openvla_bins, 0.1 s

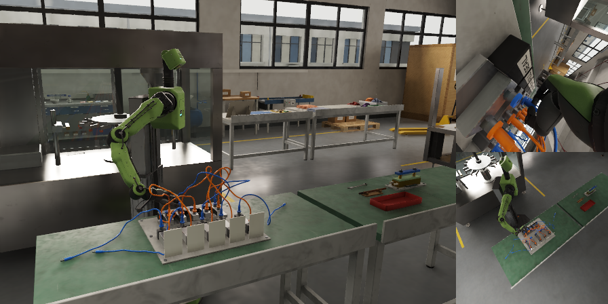R -230 261 1789, 93 30 -19, 20 1 98, 0, tips 20 39 106, 18 58 109, 7 45 63, -10 43 56. Base. Camera 1629, 1 -97 -24

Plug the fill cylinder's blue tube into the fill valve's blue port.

128 125 130 131 128 127 0 128 128 128 128 128 128 128 128 128 128 128 128 128 128 128
